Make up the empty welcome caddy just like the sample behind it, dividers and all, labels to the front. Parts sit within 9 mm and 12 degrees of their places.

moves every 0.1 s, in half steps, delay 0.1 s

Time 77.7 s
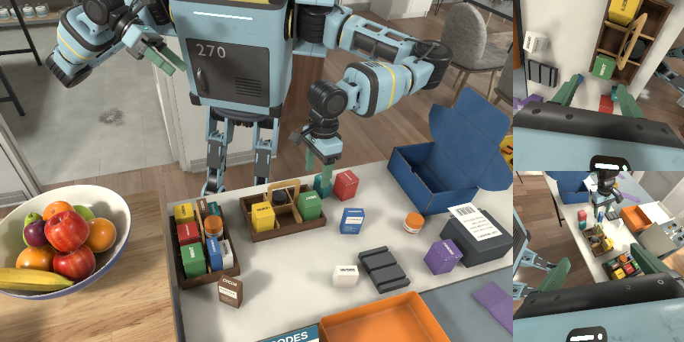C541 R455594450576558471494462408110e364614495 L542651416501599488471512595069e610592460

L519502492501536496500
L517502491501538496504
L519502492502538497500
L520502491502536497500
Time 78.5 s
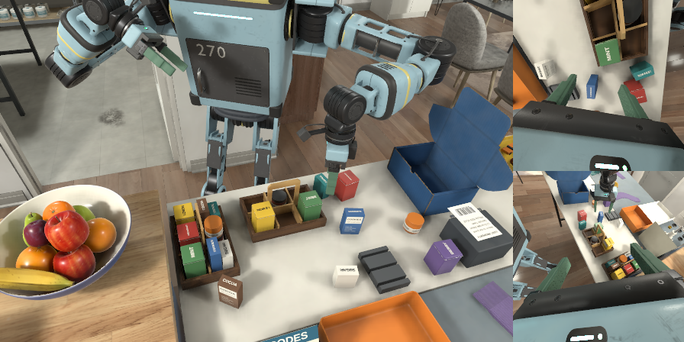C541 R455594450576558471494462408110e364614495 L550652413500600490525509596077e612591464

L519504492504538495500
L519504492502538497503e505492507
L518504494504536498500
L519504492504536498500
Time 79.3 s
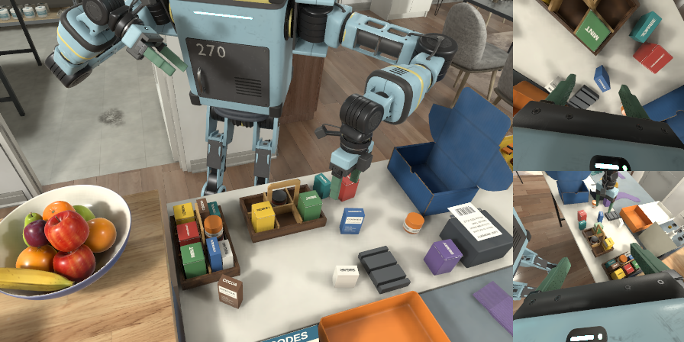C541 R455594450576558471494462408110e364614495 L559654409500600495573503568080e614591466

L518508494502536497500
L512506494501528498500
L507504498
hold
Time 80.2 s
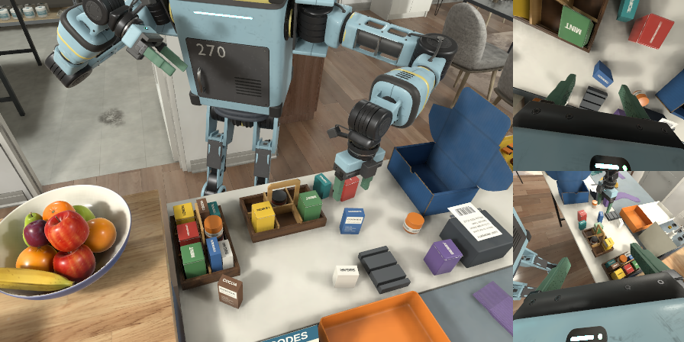C541 R455594450576558471494462408110e364614495 L563656408500600498591501541080e614591466

L516514492503536500500
L517514495501536498500
L514518496501538498500
L514522496501536498500
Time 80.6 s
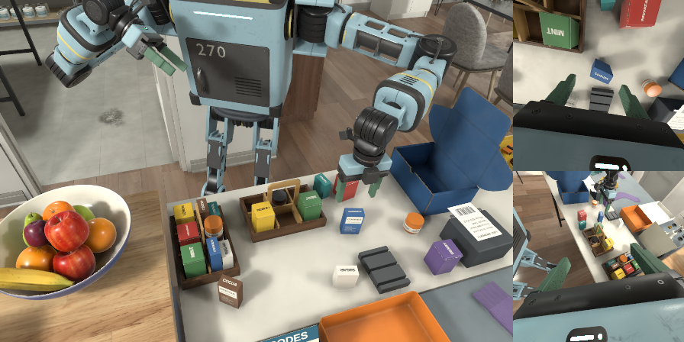C541 R455594450576558471494462408110e364614495 L566659406500600500599500513080e614592466

L511528496502526501500
L508528496500516500500
L504518498500508500500
hold
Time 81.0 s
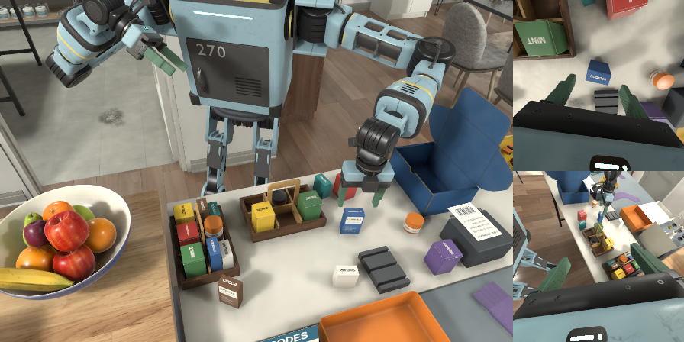C541 R455594450576558471494462408110e364614495 L568665406500600500600500499080e614593466

L498500499
hold
L500502500
L498516499500502500500
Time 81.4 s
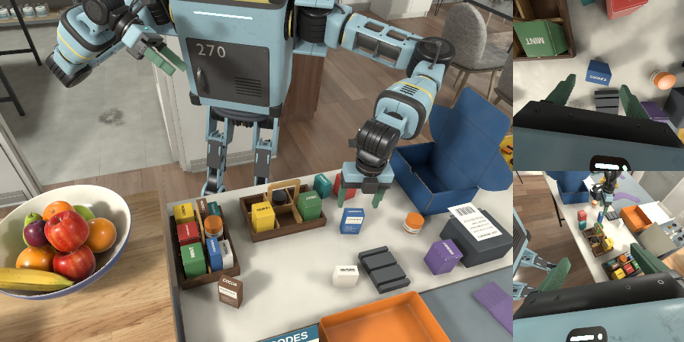C541 R455594450576558471494462408110e364614495 L568665406500600500600500499080e613593466

L500530497
L500540497e495504491
L500544500498500499500
L500538500
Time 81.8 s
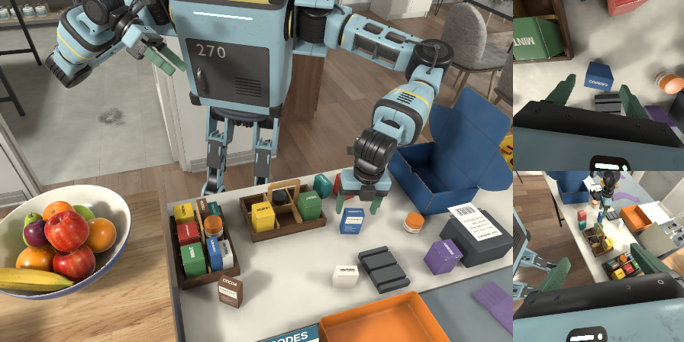C541 R455594450576558471494463407110e364614495 L568672405500600501600500498080e613594464

L500526500
L500514500
L500504500
hold
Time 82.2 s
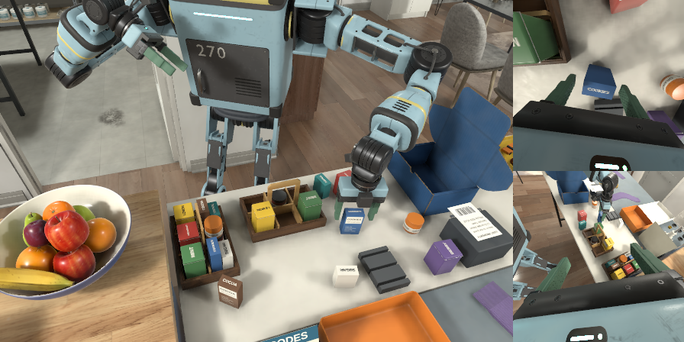C541 R455594450576558471494462408110e364614494 L568677405500600500600500498080e612596463

L500500500500500500460
L500500500500500500460
L500500500500500500460
L500500500500500500460
L500500500500500500460
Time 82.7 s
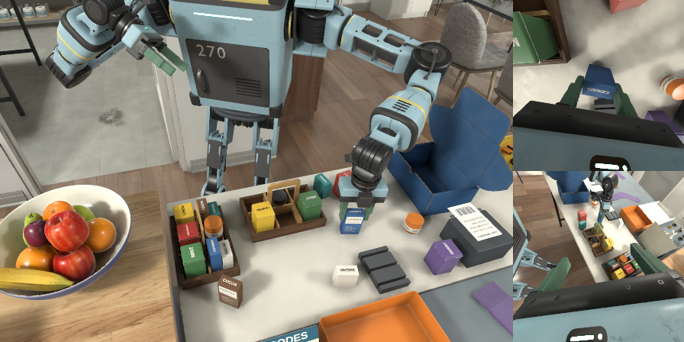C541 R455594450576558471494462408110e364614494 L568677405500600500600500498049e612596463

L500500500500500500490
L500500500500500500490
L500500500500500500490
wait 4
L500478500
L500454500500494500500
L499442502500482500500
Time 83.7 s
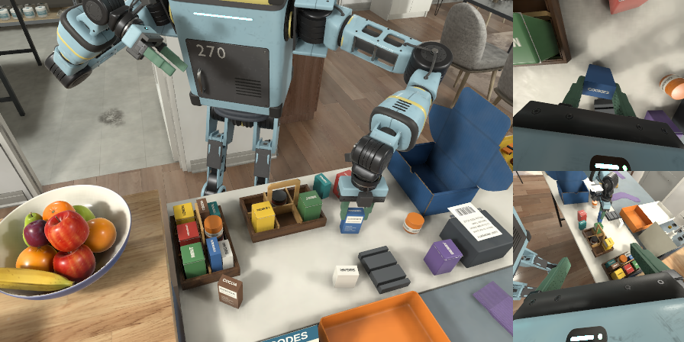C541 R455594450576558471494462408110e364614494 L568674405500600500600500499048e613595464

L498440503502470501500
L499448502502464501500
L499458502500462500500
L496464502500462500500
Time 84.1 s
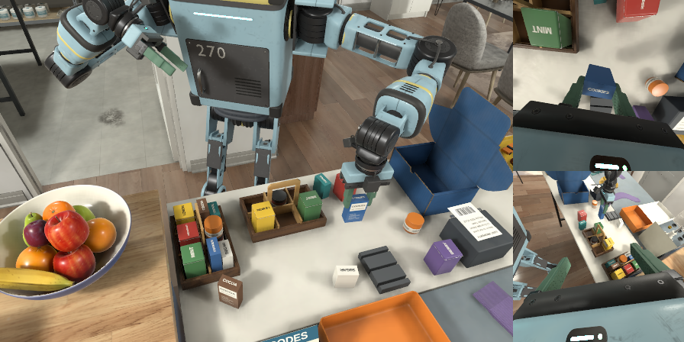C541 R455594450576558471494462408110e364614494 L568662406500600500598500522048e614592466

L496464502500462500500
L498466503500462500500
L498466503500462500500
L495466503500462500500
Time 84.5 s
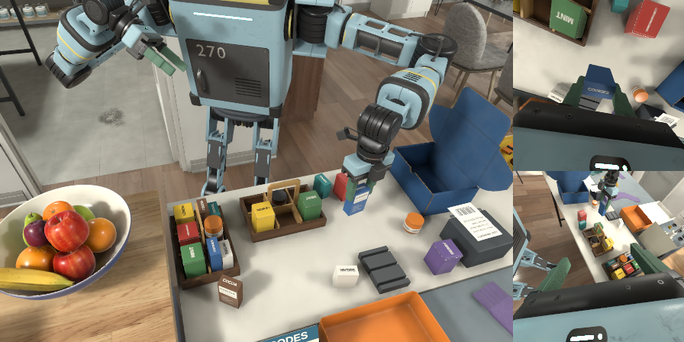C541 R455594450576558471494462408110e364614494 L567655406500600500589500546048e614591466

L493466505500462500500
L493464505500462500500
L493464505500462500500
L493466505500462500500
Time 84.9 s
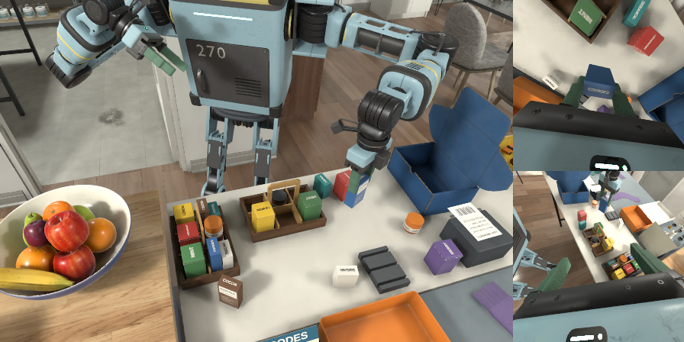C541 R455594450576558471494462408110e364614494 L566647407501600500571500570048e615589467

L492468507499462502500
L491468508499462502500
L490468510502462501500e498486499
L487468510502462501500
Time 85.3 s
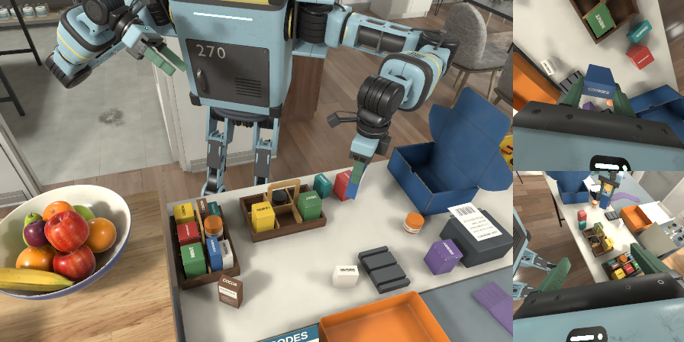C541 R455594450576558471494462408110e364614494 L564639409501600499544500590048e615587467

L487468510500464500500
L484474513501464498500
L482472513500462500500
L480474515500462500500
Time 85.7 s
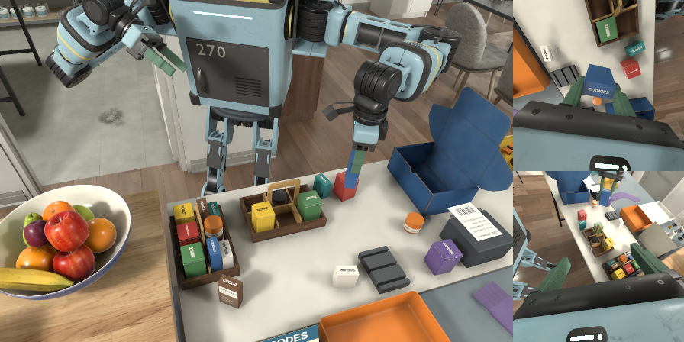C541 R455594450576558471494462408110e364614495 L560632411501600500517500599048e614585466

L480476515500462500500
L478480518502462501500
L477484520502462501500
L474488520500462500500
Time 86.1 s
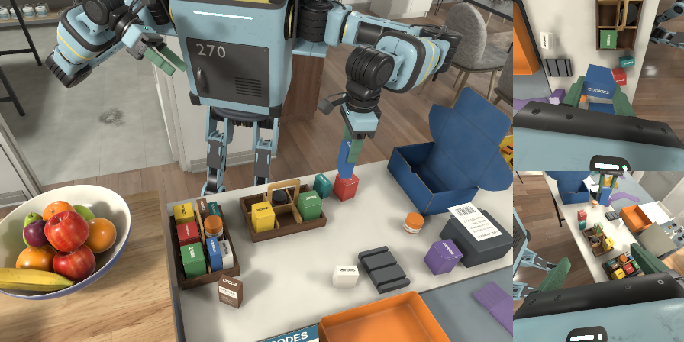C541 R455594450576558471494462408110e364614495 L556627415501600500491500600048e613585465

L473492522500462500500
L471496523500462500500
L473500522500462500500
L474504523502462501500
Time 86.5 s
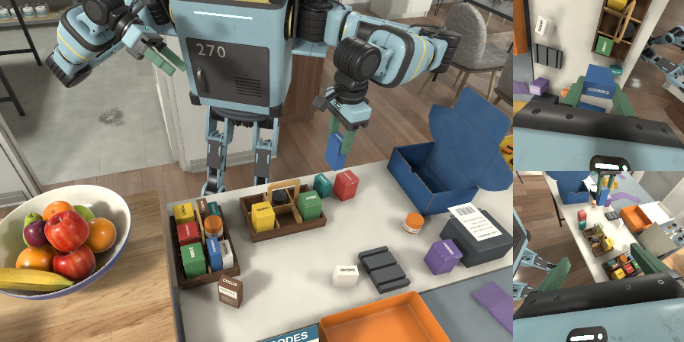C541 R455594450576558471494462408110e364614495 L551626419501600500462500593048e612584463

L474508523502462501500e495494493
L474512520500462500500
L475514518500462500500
L478520518500462500500
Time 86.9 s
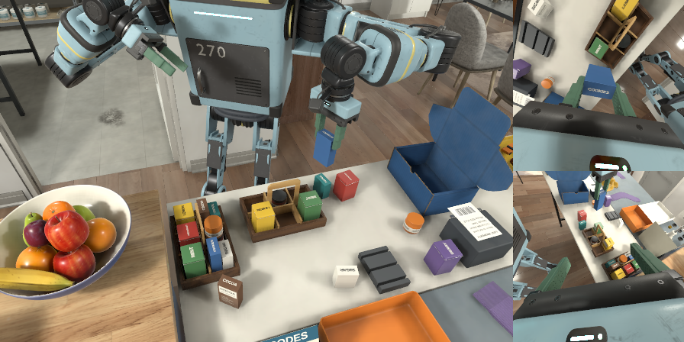C541 R455594450576558471494462408110e364614495 L544628425501600501434500575048e610584461

L479524517500462500500
L482526513502462501500
L484526513502462501500
L486530512500462500500
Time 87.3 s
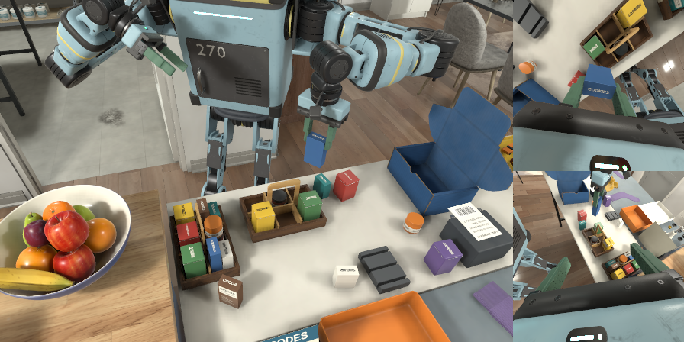C541 R455594450576558471494462408110e364614495 L540633428501600502415500553048e609586459

L487532510500462500500
L491532508500462500500
L492532507499462502500
L492534507500462500500
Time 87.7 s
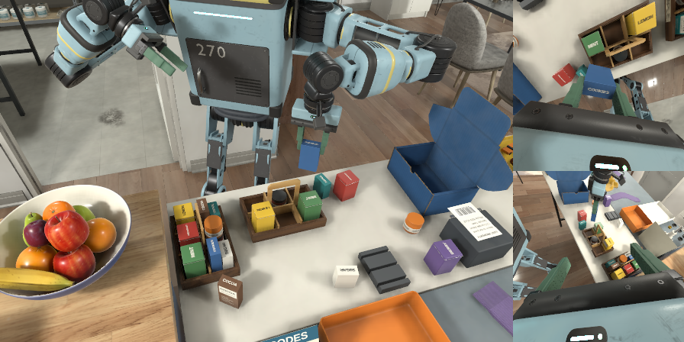C541 R455594450576558471494462408110e364614495 L537640430500600502403500526048e608589459

L493534505500462500500
L495534503500462500500
L496536502500462500500e498506499
L498542503500464500500e498506499
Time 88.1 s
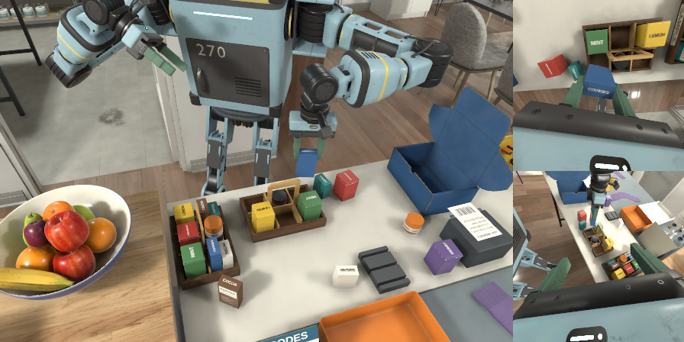C541 R455594450576558471494462408110e364614495 L536648431500600502400500496048e608591458

L496542502500466500500
L498528503500480500500
L500508500
hold
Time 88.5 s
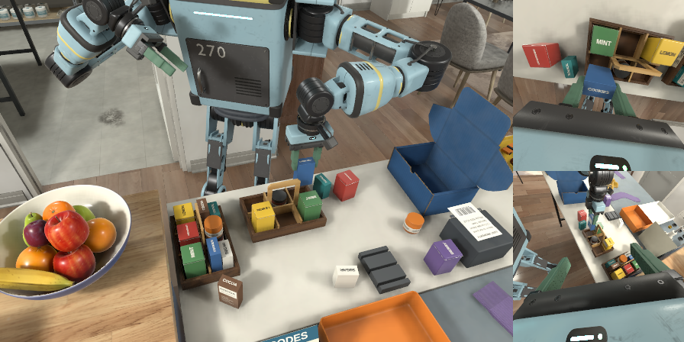C541 R455594450576558471494462408110e364614495 L535655432500600502403500477048e607593458

L500500500
L500504500500498500500
L500520500500494500500
L499536502500492500500
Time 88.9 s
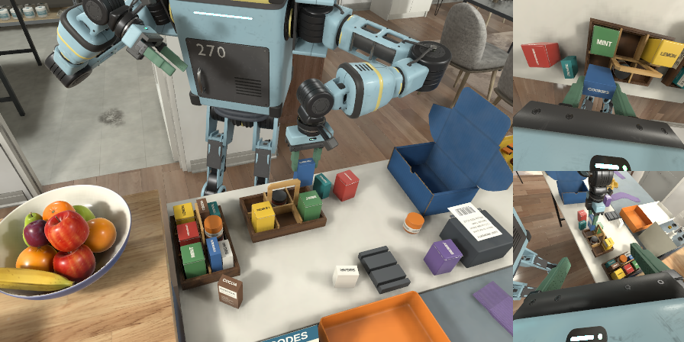C541 R455594450576558471494462408110e364614495 L535657432500600502403500475048e607593458

L499528502500494500500
hold
hold
hold
L502512494
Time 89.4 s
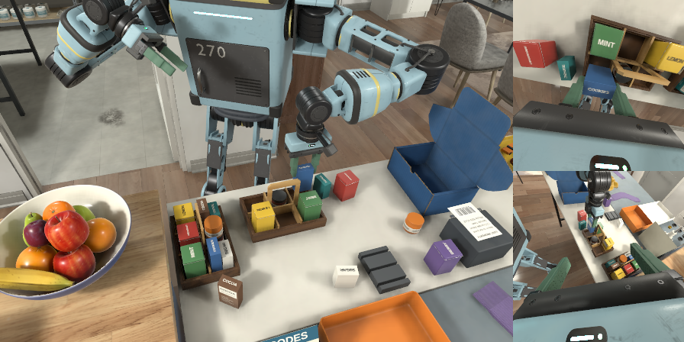C541 R455594450576558471494462408110e364614495 L535661432500600502404500472048e607595458

L504528488499500502500
L506538489
L505542491
L502538494
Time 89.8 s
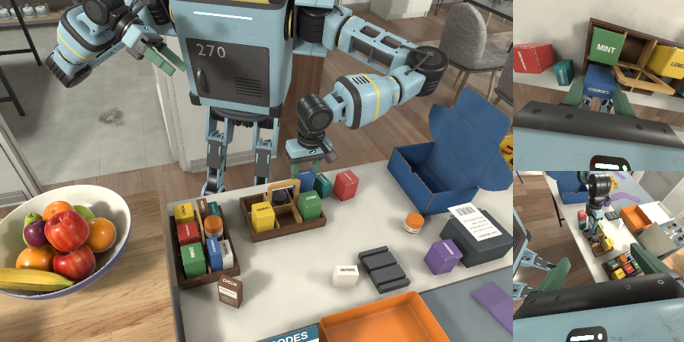C541 R455594450576558471494462408110e364614495 L536667430499600501404500472048e607597458

L501530493
L502524494
L501518496
L501510498
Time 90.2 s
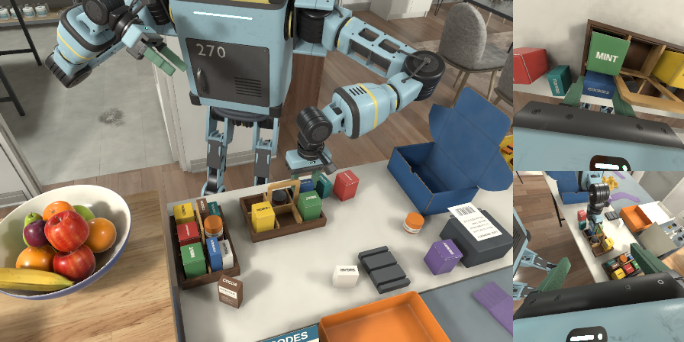C541 R455594450576558471494462408110e364614495 L536674429499600501404500472048e606600457

hold
hold
L500500500500500500510
L500500500500500500508
